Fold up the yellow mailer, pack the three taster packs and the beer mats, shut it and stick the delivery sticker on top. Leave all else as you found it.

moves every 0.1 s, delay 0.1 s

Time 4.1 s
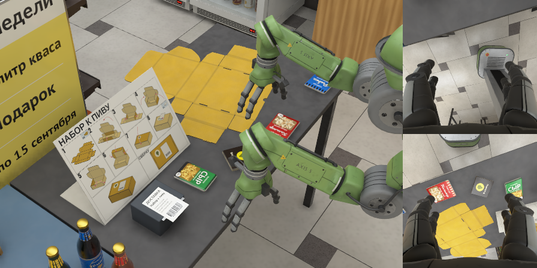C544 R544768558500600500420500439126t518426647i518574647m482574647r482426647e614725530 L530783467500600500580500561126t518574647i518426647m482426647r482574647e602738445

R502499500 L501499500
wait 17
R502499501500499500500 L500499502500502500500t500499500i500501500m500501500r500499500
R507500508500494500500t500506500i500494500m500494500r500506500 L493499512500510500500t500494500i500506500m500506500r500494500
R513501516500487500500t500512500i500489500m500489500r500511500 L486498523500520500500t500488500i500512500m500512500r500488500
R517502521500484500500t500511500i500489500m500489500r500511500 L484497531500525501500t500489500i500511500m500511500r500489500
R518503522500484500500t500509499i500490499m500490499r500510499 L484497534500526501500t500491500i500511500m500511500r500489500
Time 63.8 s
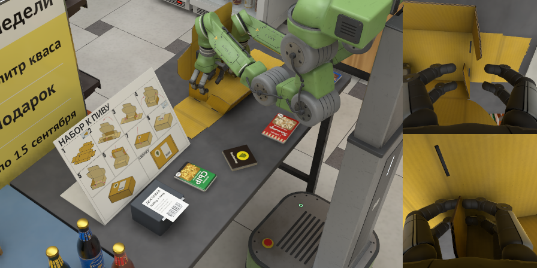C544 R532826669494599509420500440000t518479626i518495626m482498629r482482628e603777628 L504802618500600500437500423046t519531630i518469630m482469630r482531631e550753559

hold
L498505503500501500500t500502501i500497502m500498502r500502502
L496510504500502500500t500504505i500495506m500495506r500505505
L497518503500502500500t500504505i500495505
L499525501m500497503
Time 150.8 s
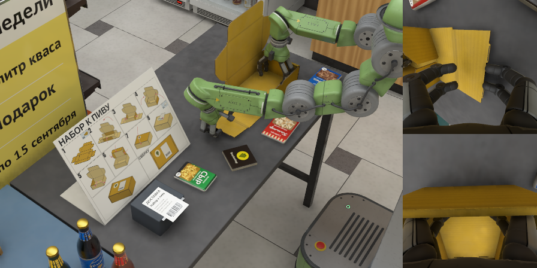C544 R570821659500600500578500438082t519452647i518549647m482546647r482452647e640752630 L516818590531586540446551433043t518532631i518473630m482473629r482531630e570756547

Rm500497501 L504491507t500498500i500501500m500501500r500497500
L505490508t500499500i500498501m500498501r500499500
Ri500487501 L505490509i500497501m500497501e505501501
Rm500498501 L506490509t500500501i500497501r500500501
L506491509m500498501
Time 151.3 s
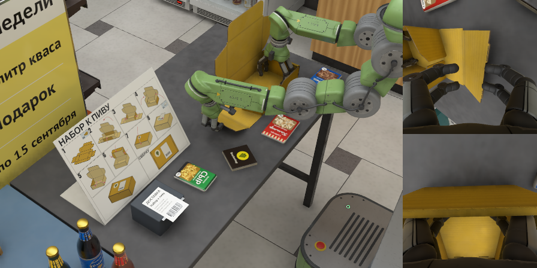C544 R570821659500600499578500438082t519452647i518549647m482546647r482452647e640752630 L517812592532586540446551433043t519532631i518473630m482473630r482531630e572755548

L506492510t500498500i500498501m500498501r500498500
Rm500499501 L507493511t500498499i500498500
Ri500486500 L508494512i500499500m500499500
L508495512
Rm500500501r500499500 L508496512501500499500
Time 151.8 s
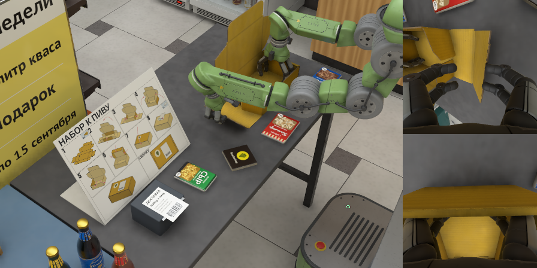C544 R570821659500600499578500438080t519452647i518548646m482546647r482452647e640752630 L520807596532586540446551432045t519532630i518471630m482471631r482531630e574754549

Ri500489501 L506497509500500500500t500498500
Rm500501500 L494504494497500502500
L482512479494500504500
Ri500491501 L479521476492500506500t500501500i500498500m500498500r500501500
Rm500501500 L485530482490500508500
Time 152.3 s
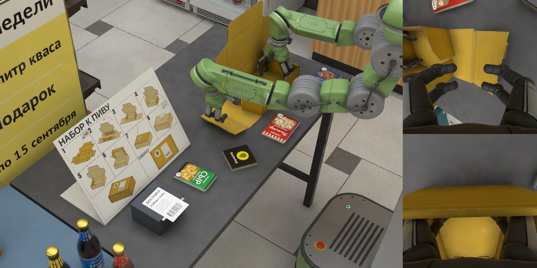C544 R569821659500600499578500438079t519452647i518546646m482547646r482452646e640752630 L517809592528589535444545430043t519530630i518471630m482470630r482529630e573755549

Ri500491501 L492532490489500509500m500499500
Ri500492501m500502500r500498501 L497528497490500508500
Rm500502501 L500519501493500506500
Ri500492502 L500509501
Ri500492502
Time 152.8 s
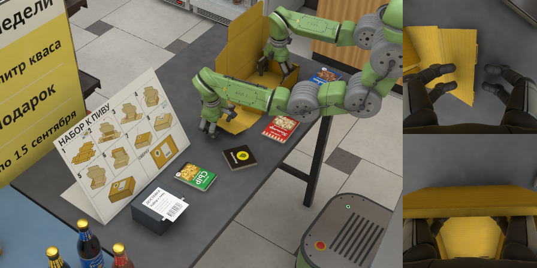C544 R569821659500600499578500438079t519452647i518547646m482547646r482453646e640752630 L514823588517596521440527425046t519531630i518469630m482469630r482530630e576761550

Ri500493502
Rr500497501 L500501501
hold
L501500502
Ri500493501m500502500 L505501508502500498500
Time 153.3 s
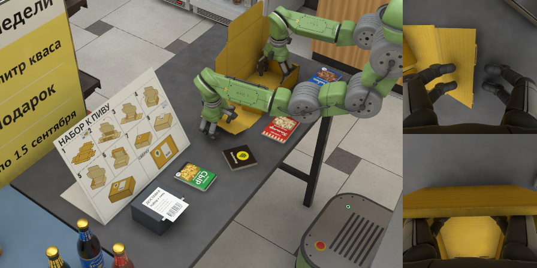C544 R569821659500600499578500438079t519452647i518547647m482548647r482453646e640752630 L514823588516596521440526424046t519531630i518469630m482469630r482530630e576761550

Ri500494501r500496501 L511502514505500496500
L514500518507500494500
L515499519508500494500
L514498520506500495500
Ri500495501r500495501 L514497519504500496500
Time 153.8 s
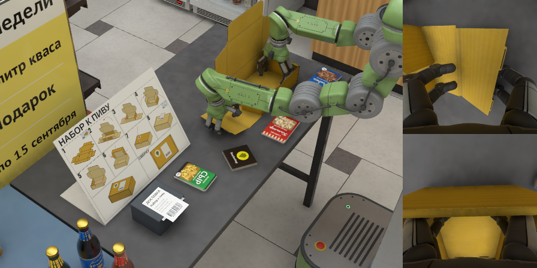C544 R569821659500600500578500438079t519452647i518547646m482548647r482453647e640752630 L521822597525592531443539428046t519531630i518469630m482469630r482531630e577761551

L512493516t500500501
L509489513
Ri500495502 L508486512501500500500r500499500
Rm500502501r500494501 L508483511
L508481511t500498500
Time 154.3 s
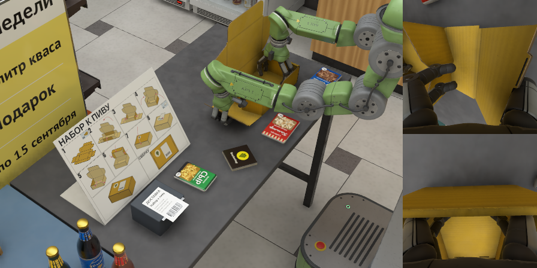C544 R569821659500600500578500438080t519452647i518547647m482548647r482453647e640752630 L526816604526591533444542429047t519532631i518469630m482469630r482532631e580760552

Ri500496501 L508480512
Ri500496501 L510479515
Rr500493500 L512478517t500497499r500497500e504495506
Rm500503500 L514479519500500499500e505495506
Ri500497501 L516481522e506495507
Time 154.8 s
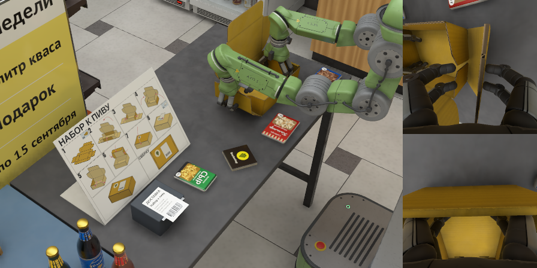C544 R569821659500600499578500438079t519452647i518547647m482548647r482453647e640752630 L532804611526591533444542429046t519531631i518469630m482469630r482531631e583757555

Rr500493500 L518483524
Rr500492500 L518485525
L519488526r500501500
L519492526
Ri500498502 L517497523t499499500
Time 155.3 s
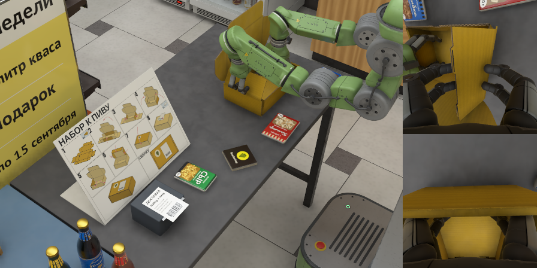C544 R569821659500600500578500438080t519452647i518547646m482548647r482453647e640751630 L542797624526591533444542429045t519530630i518469630m482469630r482531631e587754559

Rr500491500 L514502518
L508503511
L504502506t500501500
Lr500498500
Ri500499501m500503500 Lt501501500
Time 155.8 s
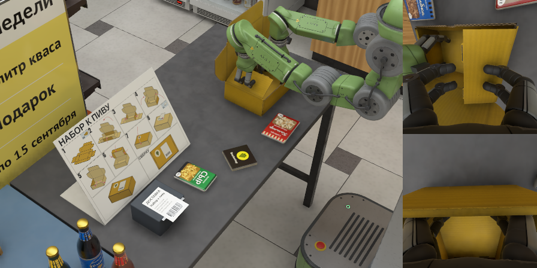C544 R569821659500600500578500438080t519452647i518547647m482548647r482452646e640751630 L546797629526591533444542429046t518530630i518469630m482469630r482532630e588755561

hold
Lr500498500
L500502501500499499500r500497501
L502504505497493498500
L504505509495487496500
Ri500500502 L505506509493484496500
L504506508492483497500
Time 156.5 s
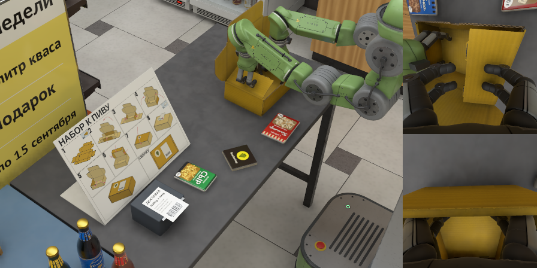C544 R569821659500600500578500438080t519452647i518547646m482548646r482452646e640751630 L547798631525591532455540420046t519530630i518469630m482469630r482530630e589754563

L503507508492482497500r500500501
L502508507492482497500r500501501
L503510507492483498500
L504511505492483499500r500503501
R504515499500500500500i500500502 L505513504492482499500
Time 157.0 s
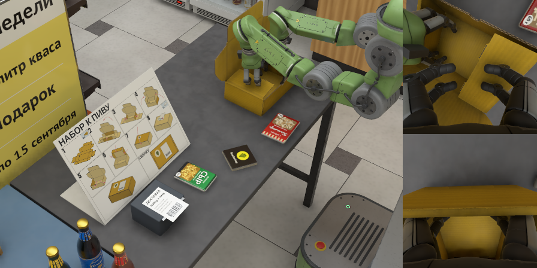C544 R569821659500600500578500438080t519452647i518547646m482548646r482452646e640751630 L548802634520595525486527405046t519530630i518469630m482469630r482528630e590753566

L504514503492482500500r500504502
L503514502492482500500
Ri500501501 L502515500493482501500r500504502
L501516499493482501500r500504502
Rm500501500r500491500 L500517498493482501500
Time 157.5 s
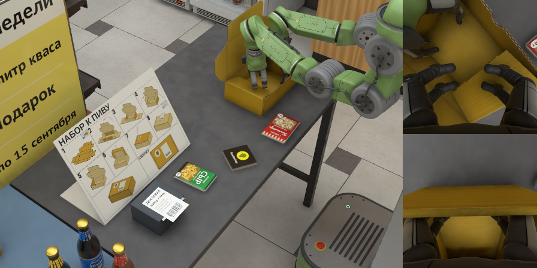C544 R569821659500600500578500438080t519452647i518548647m482549647r482452646e640751630 L550809635512598515519513403046t519530630i518469630m482469630r482530631e593753568

L498517497493482502500r500504501
L497518496494482502500
Ri500501502m500500501 L496517494494481503500
L494517493494481503500
L492515491495482503500e500506499
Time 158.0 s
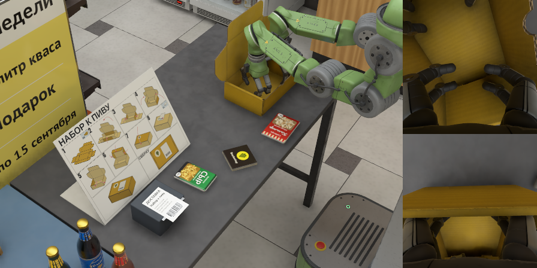C544 R569821659500600500578500438080t519452647i518548646m482549647r482451646e639751630 L548818632505600505551502414046t519530630i518469630m482469630r482532631e593754569

L491513491497482503500r500502500e500506498
R505515498m500499500r500494500 L492511490498482502500r500501500e500504496
Ri500502501r500494501 L492509489498483501500e500502496
Rr500495501 L492507489499487501500e499503495
Rm500499500r500496501 L492505490500493501500r500501500e499503495
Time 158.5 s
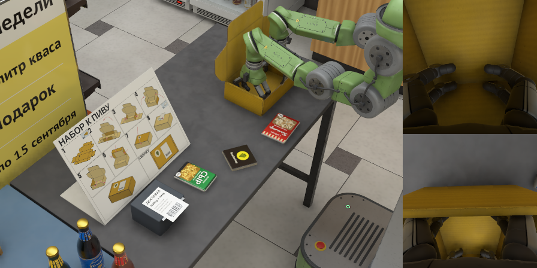C544 R569821659500600499578500438080t519452647i518547647m482549647r482449647e640752630 L544823627501600500576500435046t519530630i518469630m482469630r482532630e593756568

L492504489e499503495
Rr500497500 L492501489r500501501e499502495
Rr500498500 L493500490e499501496
Ri500503501r500498500 L494499491e499501497
Rr500499500 L494499492500500500500r500501501e499501497
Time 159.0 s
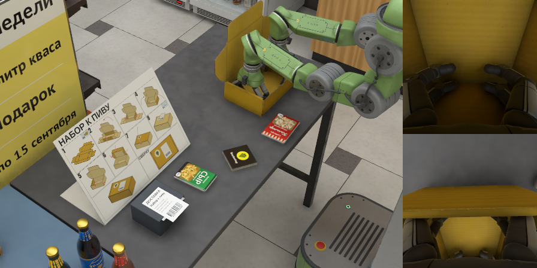C544 R569821659500600499578500438080t519452647i518548646m482549647r482448647e640752630 L542824624500600500579500438046t519530630i518469630m482469630r482531630e593756567

Ri500503502r500501501 L494498493r500501501e498501497
Rm500498500 L495498494
Rr500502501 L495497495
Ri500502502r500503501 L495497495
L495498495
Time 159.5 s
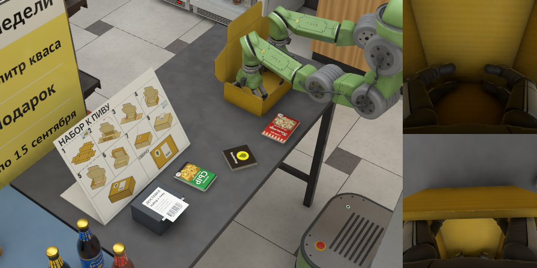C544 R569821659500600499578500438081t519452647i518549646m482548646r482448647e639752630 L541823623500600500579500439046t519530630i518469630m482469631r482532631e593757566

Rm500501500r500504501 L495501495
Rr500505500 L496503496r500500501
Rt500501500 L496506496r500499500
Rr500506500 L496508496
Ri500501501r500507501 L497509495m500499501
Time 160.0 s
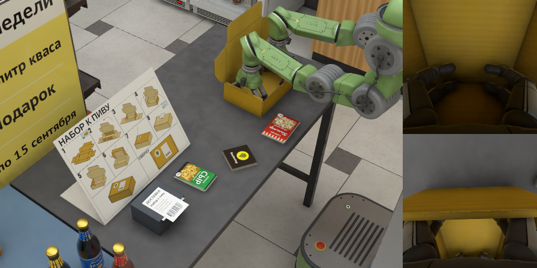C544 R569821659500600500578500438081t519452647i518549647m482548646r482448646e639751630 L540824623499600499579501439046t519530630i518469630m482470630r482533631e593757566

Rr500508501 L497508495r500498500
Lm500499501
Rr500509501 Lr500498500
Ri500500502
Rr500510501
Rm500499501 L498503496t500502502i500498502m500497503r500500502
Rr500510501 L500501498t500506507i500493509m500493509r500504509
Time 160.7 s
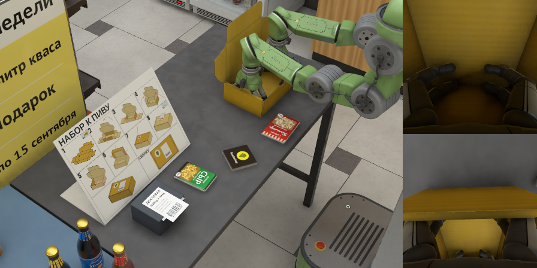C544 R569821659500600500578500438081t518452647i518549646m482548646r482450646e639752630 L540825623498600499579501439046t519531630i518469631m482469631r482532631e593757566

Ri500499502r500510501 L502499500502500499500t500511514i500491515m500486517r500510517
Rt500499500 L500496501506500503500t500517514i500482515m500478516r500519517
Rr500511500 L499497502509500508500t500516509i500483510m500479510r500521512
L500497501511500511500t499513503i500493503m500488503
Ri500499501 L502495500512500513500t499505499i500501499r500519502
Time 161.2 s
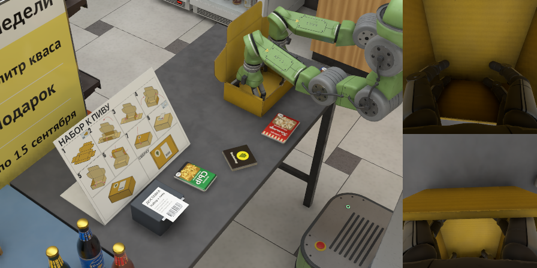C544 R569821659500600500578500438081t518452647i518549647m482548647r482452646e639751630 L539820624489599507578513439082t519547647i518449648m482447650r482538648e598759561

R506515500m500499500r500509501 L503492499513500515500t500514500i500500499m500495498r500512499
Rr500508501 L502489499513500515500t500507500i500501499m500501497r500508497
Ri500498501 L502486499512501515500t500498500m500503497r500507497
L502485499511501514500t500490500m500507499r500502498
Ri500497501r500507501 L503486499510501512500t500489500i500509500r500494499
